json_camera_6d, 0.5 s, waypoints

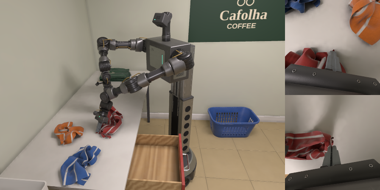R -284 31 1665, 4 89 46, -4 -46 89, 2. L -339 267 1486, -32 95 3, -67 -25 70, 0. Base. Camera 1723, -4 -89 -46
{"right": {"position": [-0.284, 0.031, 1.665], "rotation": [-0.998, 0.053, -0.018, -0.040, -0.455, 0.890], "gripper": 0.002}, "left": {"position": [-0.339, 0.267, 1.486], "rotation": [-0.671, -0.210, -0.711, -0.667, -0.247, 0.703], "gripper": 0.000}, "base": [0.000, 0.000, 0.000]}

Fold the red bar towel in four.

{"right": {"position": [-0.285, 0.032, 1.665], "rotation": [-0.998, 0.054, -0.018, -0.041, -0.456, 0.889], "gripper": 0.000}, "left": {"position": [-0.334, 0.255, 1.478], "rotation": [-0.653, -0.137, -0.745, -0.706, -0.248, 0.664], "gripper": 0.000}, "base": [0.000, 0.000, 0.000]}
